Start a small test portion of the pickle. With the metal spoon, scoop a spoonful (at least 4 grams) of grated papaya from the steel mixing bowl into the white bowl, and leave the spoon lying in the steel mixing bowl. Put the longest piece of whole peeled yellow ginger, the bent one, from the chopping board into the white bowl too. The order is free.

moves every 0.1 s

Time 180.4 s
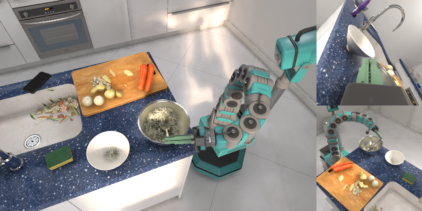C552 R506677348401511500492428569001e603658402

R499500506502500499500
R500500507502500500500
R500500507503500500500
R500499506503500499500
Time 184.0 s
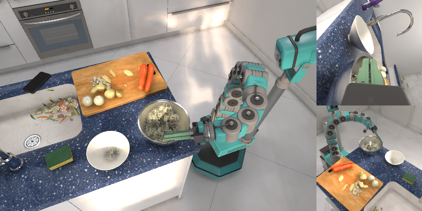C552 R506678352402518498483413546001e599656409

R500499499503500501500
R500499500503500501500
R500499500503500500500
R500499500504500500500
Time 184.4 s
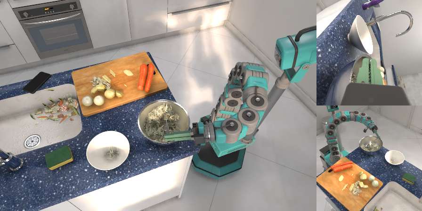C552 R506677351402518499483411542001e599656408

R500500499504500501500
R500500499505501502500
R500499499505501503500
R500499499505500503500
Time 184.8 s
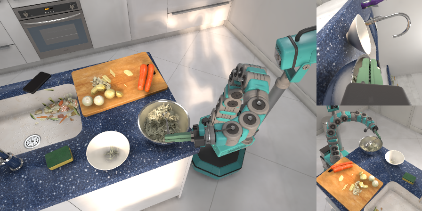C552 R506677350401515501486408536001e600657405

R499499498506501503500
R499499497507501503500
R500500496509501504500
R500500496512501505500
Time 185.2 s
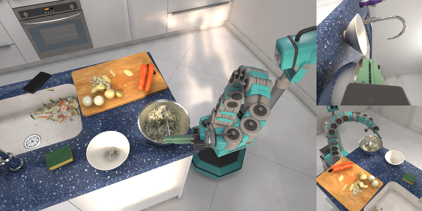C552 R506678349400509504492403524001e602659401

R500500495514501505500
R500501495516500504500
R501502495519500503500e500506490
R501502496519500502500
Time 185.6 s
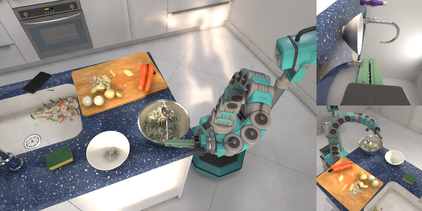C552 R506679346400502505497400498001e603662396

R500502496517500502500
R500502498513500501500
R500502499508500500500
R500500500504500500500
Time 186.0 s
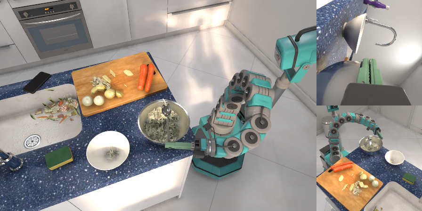C552 R506680345400500506499402482001e603663393

hold
hold
hold
hold
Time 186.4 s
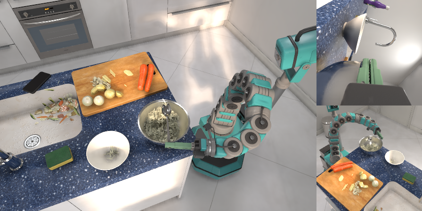C552 R506680344400500506499402481001e603663393

hold
hold
hold
hold
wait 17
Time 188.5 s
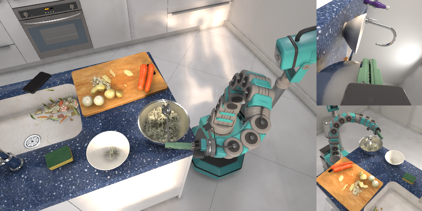C552 R506680344400500506499402481001e603663393

hold
hold
hold
hold
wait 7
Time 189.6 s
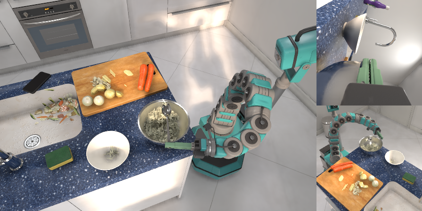C552 R506680344400500506499402481001e603663393

hold
hold
hold
hold
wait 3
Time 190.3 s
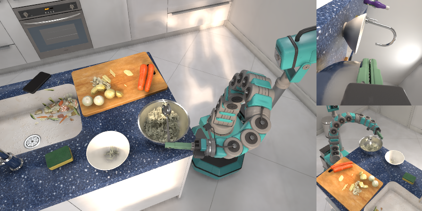C552 R506680344400500506499402481001e603663393

hold
hold
hold
hold
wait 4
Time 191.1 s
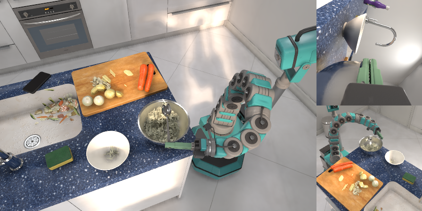C552 R506680344400500506499402481001e603663393

hold
hold
hold
hold
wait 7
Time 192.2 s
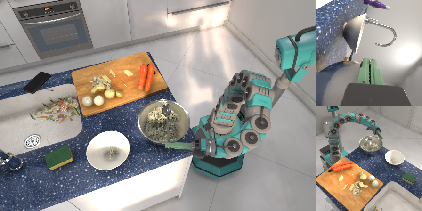C552 R506680344400500506499402481001e603663393

hold
hold
hold
hold
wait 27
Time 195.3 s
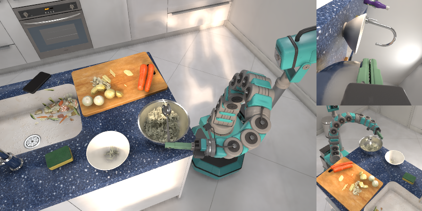C552 R506680344400500506499402481001e603663393

hold
hold
hold
hold
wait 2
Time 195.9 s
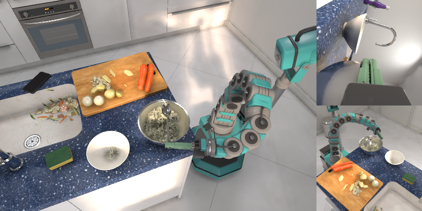C552 R506680344400500506499402481001e603663393

hold
hold
hold
hold
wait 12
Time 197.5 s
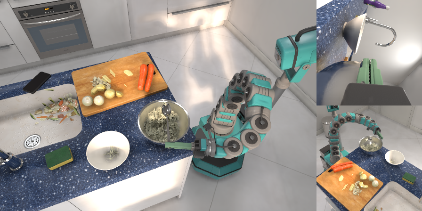C552 R506680344400500506499402481001e603663393

hold
R500499500497500500500
R499499498493499499500
R498498496487498499500
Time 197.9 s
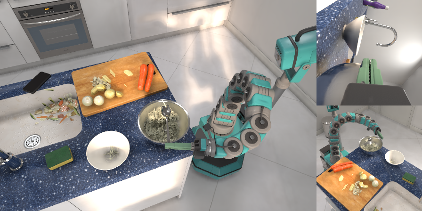C552 R506680344400501505498401488001e603663393

R497497494482498498500
R496497492477497497500
R495497492474497497500e492496503
R496497497474497497500e493495506
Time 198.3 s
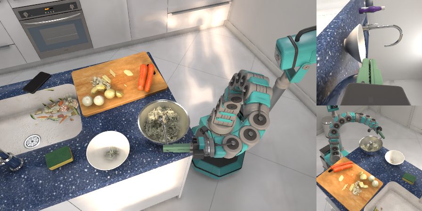C552 R504678340400507500494403524001e600661394

R497497502476498497500e496495510
R497497509478499497500
R497497514481499497500
R498497517486499497500
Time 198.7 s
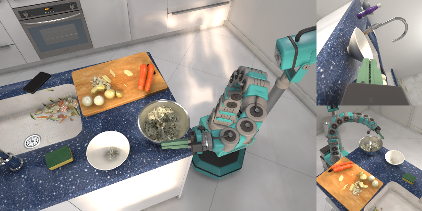C552 R503677344401510495489416553001e599659400

R499498516490498497500
R499500514495498497500
R498500512498498497500
R499499510500498497500
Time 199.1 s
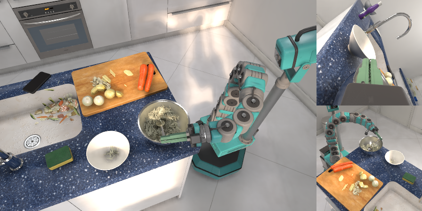C552 R502678349401514491483420558001e599657408

R500500509502499497500
R500501507503499497500
R499501505504499498500
R499501505504499499500
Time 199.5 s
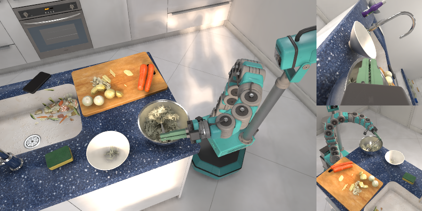C552 R502678352402518490480418554001e598656413

R499501505504499499500
R499501504504500500500
R499501503503500500500
R500500503503500501500
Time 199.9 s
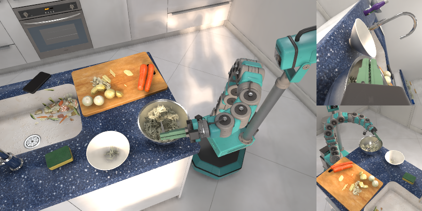C552 R502679353402519491479416550001e597655414

R500500503504500501500
R500500502504500501500
R500500502503500500500
R500499502502500500500
